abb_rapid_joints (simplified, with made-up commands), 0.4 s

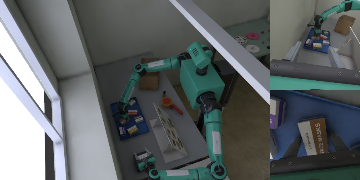R joints 74 19 -100 68 81 -70 23, 672 -97 24, 0 -1 -100, 49 -87 1, 78. L joints 41 69 -38 86 147 -70 100, 599 386 331, 21 -94 -26, -98 -21 -1, 70. Torso joints 691. Base. Camera 641 981 1635, -6 -66 -75, -98 19 -8
T_ROB_R: MoveAbsJ [74.2,18.8,-100.4,68.3,80.7,-70.3,23.4], v10, fine, tool0;
T_ROB_R: g_MoveTo 77.8;
T_ROB_L: MoveAbsJ [41.2,69.2,-37.7,86.4,146.5,-70.4,99.5], v10, fine, tool0;
T_ROB_L: g_MoveTo 69.9;
Set_torso [690.6];
Set_base [0.0,0.0,0.0];

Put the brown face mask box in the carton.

T_ROB_R: MoveAbsJ [74.2,19.0,-100.3,68.5,80.7,-70.1,23.3], v10, fine, tool0;
T_ROB_R: g_MoveTo 50.8;
Set_base [0.0,0.1,0.0];
